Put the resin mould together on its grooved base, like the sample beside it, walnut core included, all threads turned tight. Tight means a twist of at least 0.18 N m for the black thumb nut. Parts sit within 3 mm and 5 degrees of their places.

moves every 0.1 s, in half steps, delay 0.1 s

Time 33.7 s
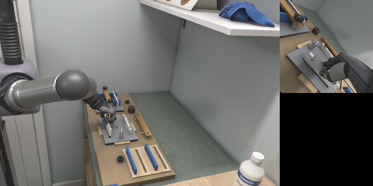C526 R476648466501600499595500531003t513532604i520547605m504547605r492536547e459567393

R505514508498502524500
R505516508498502524500
R503514506
R502508500
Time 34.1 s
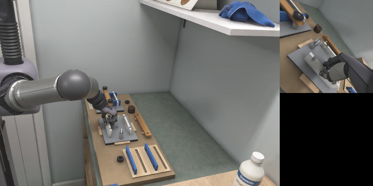C526 R476651467489599499595510530003t513532604i520547605m504547605r492536547e460568394

R502504496
R504504496500500498500
R504504500500500496500
R504504504501500494500
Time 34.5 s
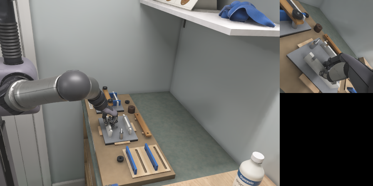C526 R477651466490599499595510531003t513532604i520547606m504547605r492536547e460568393

R502504504501500492500
R494502501504500484500
R486502497508500475500e505518493
R486502497508500477500t501516494i498490496m500493497
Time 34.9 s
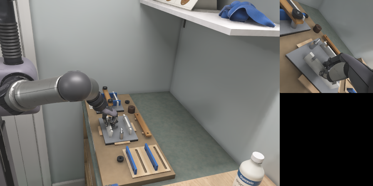C526 R477652466498600501595502531003t513532604i520547606m504547605r492536547e460569393

R490500499
hold
hold
hold
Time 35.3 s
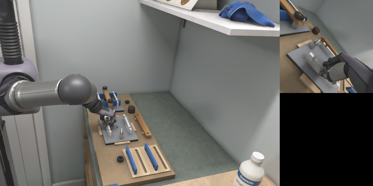C526 R476652466504600503595495531003t512532604i520547605m505547605r492536547e460571392

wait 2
Rt500508497i499495498m500496498
Rt500501500i500499500m500499500
Rt500499500i500502500m500502500
Rt500498500i500503500m500503500
Rt500497500i500504500m500504500
Rt500492500i500508500m500508500r500499502
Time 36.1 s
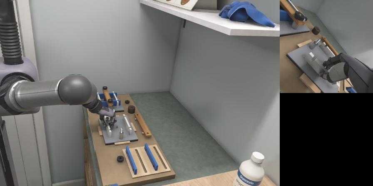C526 R476652466504600503595496531009t512529605i520550606m505550605r492536547e461571392

Rm500506500r500499504
Rt500495500r500498505
Rr500499505
Rr500499504
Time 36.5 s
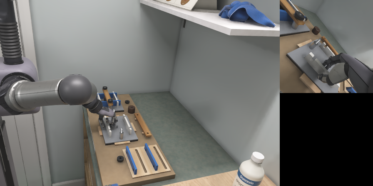C526 R476652466504600503595496531022t512522605i520557606m505556605r492534552e461571392

Rr500500503
hold
R498484502
R498460502
R509432493
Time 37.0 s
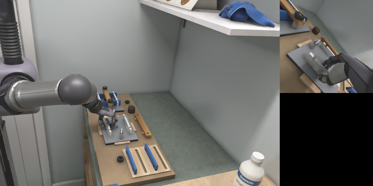C526 R476651466504600503595496531022t512522605i520557606m505556605r492534555e460569392

R530416473
R555424449
R580448428498500502500e445520409
R595474415
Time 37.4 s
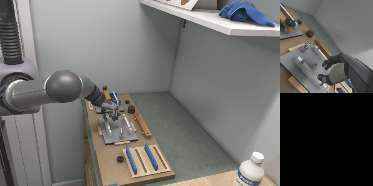C526 R482639461504600503595495531022t512522605i520557606m505556605r492534555e451567380

R602490408
R604498404498500502500
R604500404
R606500404496500502500
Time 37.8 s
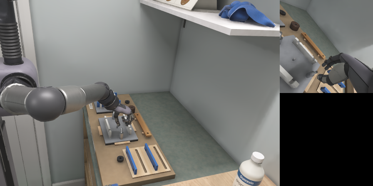C526 R498637445502600502595497531022t512522605i520557606m505556605r492534555e445574369

R606498404
R606502406
R602508408498500500500
R587524420
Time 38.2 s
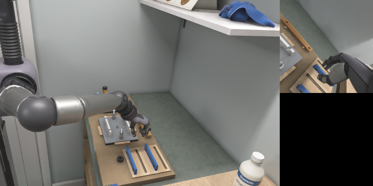C526 R516637429500600501595499531022t512522605i520557606m505556605r492534555e444577367

R565542440498500500500
R539550464
R519546484
R506532495
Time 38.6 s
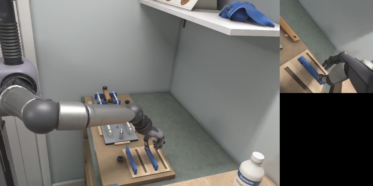C526 R526644419500600501595500531022t512522605i520557606m505556605r492534555e446579369

hold
R498506500
hold
hold
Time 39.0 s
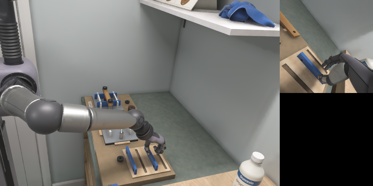C526 R527647419500600500595500531022t512522605i520557606m505556605r492534555e447579369

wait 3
R500512502498500500500
R500526502
R500536502
R500534502t500505500i500495500m500496500
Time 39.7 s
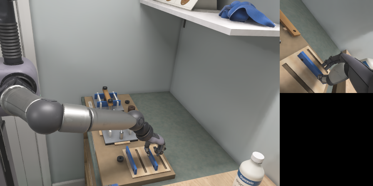C526 R527649419500600500595500531022t512522605i520557606m505556605r492534555e448580370

R500526502t501505499i500497499m500498499
R498520500t500504500i500496500m500497500
Rt500503499i500498499
Rt501506498i499496499m500497499r500500499
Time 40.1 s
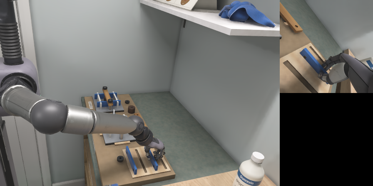C526 R527654419500600500595500531014t513526604i520553605m505553605r492534555e449580371

Rt500501500i500499500m501500500r500500501
Rt500504499i500498500m500498499r500500499
Rt500500501i500497501m500497501r500500501
Rt500502501
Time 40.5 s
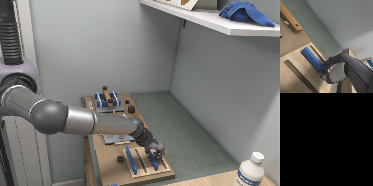C526 R527655419500600500595500531008t513530603i520550605m505551604r492534555e449581371

Ri500496500m500496501
R500500502t500498500i500495500m500495500
Ri500499500m500494500
Rt500505499i500498499m500499499
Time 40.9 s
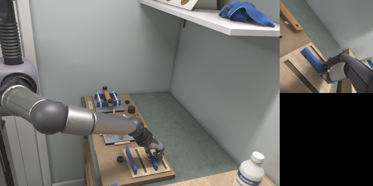C526 R527654419500600500595500531006t513528605i520547606m505547606r492534556e449580371

Rt501511497i499497498m500499498r500500498
Rt501515496i499495498m500498498
Rm500496498r500500497
Ri499494498
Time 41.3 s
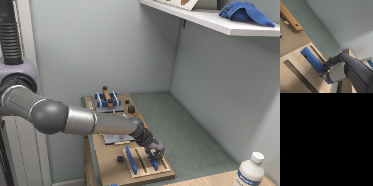C526 R527655419500600500595500531003t513531604i520547605m505548605r492534554e449581371

Rt501510496r500500498
Rm499495497r500500498
hold
Rr500500498
hold
Rm500496498r500500498
R498484500
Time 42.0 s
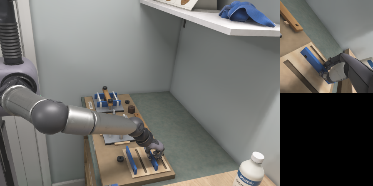C526 R527655419500600500595500531003t513531604i520547605m505547605r492534550e449581371

R498460500
R496428502r500501498e480492484
R493396507
R478392520500516500500
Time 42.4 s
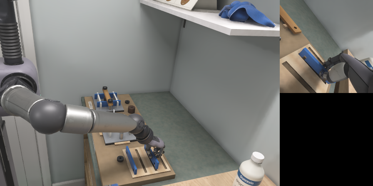C526 R527648419500600500595500531003t513531604i520547605m505548605r492535548e447579369

R458410540500546500500
R433442560500574500500i498493497r500501500
R419468576500594498500
R409484585500602498500
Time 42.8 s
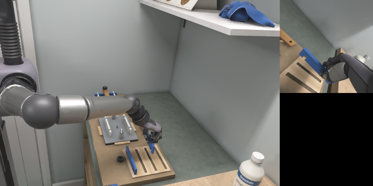C526 R520634425499600500600501505003t513531604i520547605m505548605r492535547e446571372

R404494589500606498500e548432608
R402498589500608498500e552442628
R400500590500610498500
R404504587500608498500
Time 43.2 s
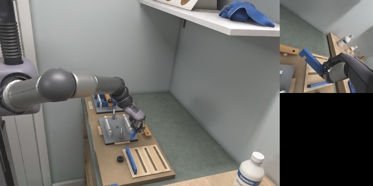C526 R505633440500600500585500447003t512531604i520546605m505547605r492536547e454560392

R405510585500604500500
R419520574500590500500
R437532556500568500500
R459538536500544500500
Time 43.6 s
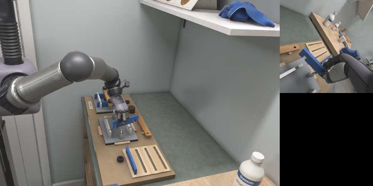C526 R490635453501600499544499410003t512531604i520546605m505547605r492536547e460559412

R478536518
R491528507
hold
hold
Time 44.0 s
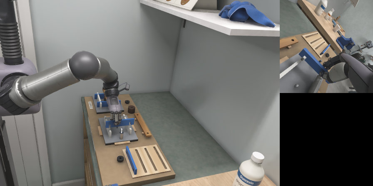C526 R487641456500600499531499405003t512531604i520546605m505547605r492536547e462561416

hold
hold
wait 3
R498506504498504496500
R498512504497508494500
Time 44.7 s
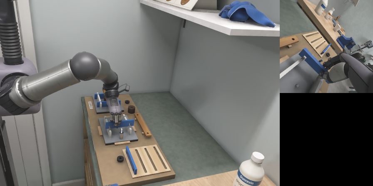C526 R487642456500600500531499405003t512531604i520546605m505547605r492536547e462562417

R498518504497508494500
R498520504
R498522502
R498524500
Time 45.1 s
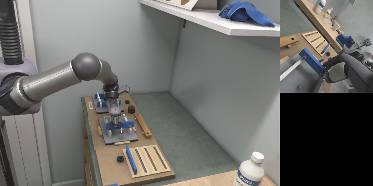C526 R487645457503600498527498404003t512531604i520546605m505547605r492536547e463563419

R498522500
R498518500
R498512502
hold
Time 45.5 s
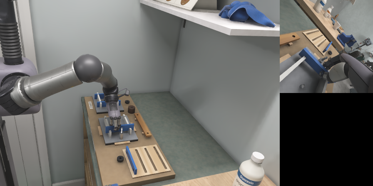C526 R487648457503600498527497404003t512531604i520546605m505547605r492536547e464565420

hold
hold
hold
Rt502511497
hold
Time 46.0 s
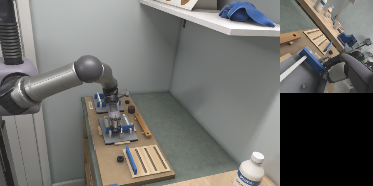C526 R487649457503600498527497404003t512531604i520546605m505547605r492536547e464565420

hold
R498504500
R498512500
R498516500
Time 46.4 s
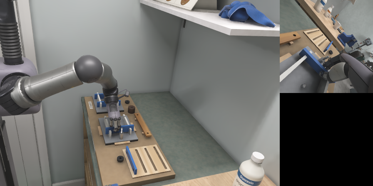C526 R487650457503600498527498404003t513531604i520547605m505547605r492536547e464565420

R498514502t502508497i499495498m500497499
R498508502t501503499i500498499m500499499
R498504500t500499500i500501500m500501500
Rt500498500i500502500m500502500
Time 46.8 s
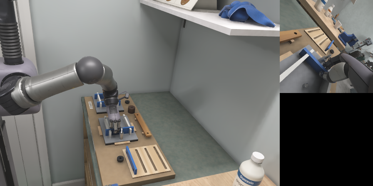C526 R487652457503600498527497404005t513530604i520548605m505548605r492536547e465566421

Rt500497500i500503500m500503500
Rt500496500i500504500m500504500
Rt500494500i500507500m500506500r500499504
Rt500495500i500506500m500505500
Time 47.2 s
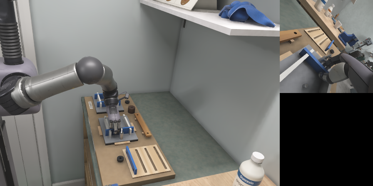C526 R487652457503600498527497404014t512526604i520552605m505553605r492536548e465567421

Rm500504500r500499505
Ri500504500r500499504
Ri500504500r500499504
Ri500504501
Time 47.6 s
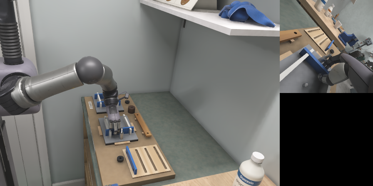C526 R486652457503600498527497404020t512523604i519555605m505557605r492534554e465567421

R500494500i501504501
R500472500i501504501
R502444498500504500500
R507424485500520500500
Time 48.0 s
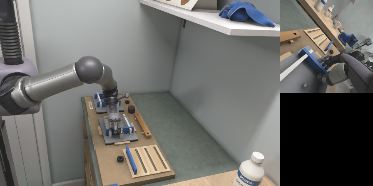C526 R487648457503600498527497404023t512522604i520559606m505557605r492534555e464565420

R515420468500542500500i500499500
R527438443502570500500i500498500
R535462426502592502500
R540482414502606502500
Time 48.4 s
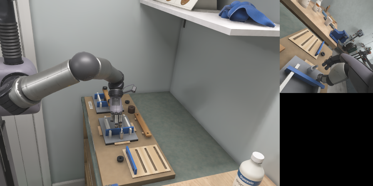C526 R490638449503600498494498400022t512522604i520557606m505557605r492534555e462562413

R544492410502610502500
R544498408502612500500
R543500406502612500500
R540508412502612500500
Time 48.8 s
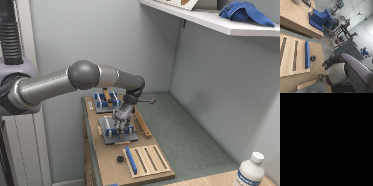C526 R498637434501600499435500424022t512522604i520557606m505557605r492534555e463567405

R537516420502606502500
R528532437500582500500
R520546456500552500500
R510548475500526500500
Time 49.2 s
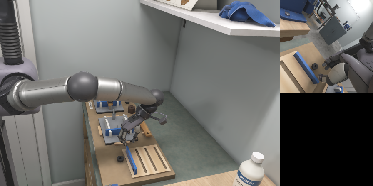C526 R503642422500600500406500465022t512522604i520557606m505557605r492534555e464573400

R503540490
R500524498
hold
hold
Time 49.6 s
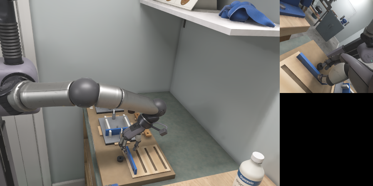C526 R504647420500600500405500470022t512522604i520557606m505557605r492534555e465576399

hold
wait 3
R498512502
R500526504
R500534504500498500500
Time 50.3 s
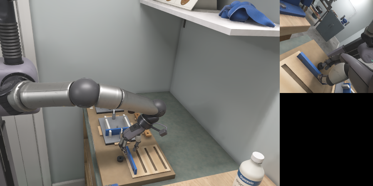C526 R504649421500600500405500470022t512522604i520557606m505557605r492534555e466577400

R500532504t500504500i500495499m500496500
R498526502
R498520502t500502500i500498500m500499500
Rt501506498i499497499m500498499r500500499
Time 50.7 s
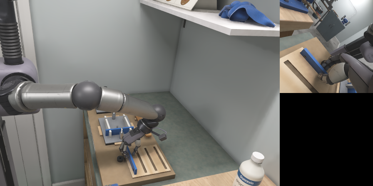C526 R504654421500600500405500469015t513525604i520553605m505554605r492534555e467580401

R498504500t500501500i499500500m500499500r499500500
Rt500505499i499498500m500497500r500500499
Rt500499501i500499501r500500501
Rt500502501i501497501m500496501
